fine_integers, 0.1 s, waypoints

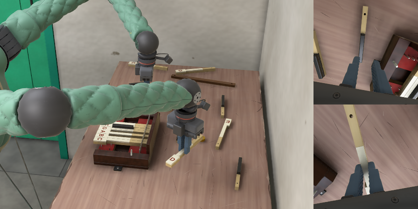R 825 -86 110, 0 -1 -100, 87 -50 1, 12. L 647 274 103, -1 0 -100, 9 -100 0, 24. Base. Camera 892 -1284 1024, -11 84 -53, 99 13 1
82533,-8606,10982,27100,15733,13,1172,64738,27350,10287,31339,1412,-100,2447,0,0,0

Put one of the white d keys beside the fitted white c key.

76787,-7120,11625,28793,12547,-10,710,67519,34705,10328,31389,1272,-116,2446,44,21,-2
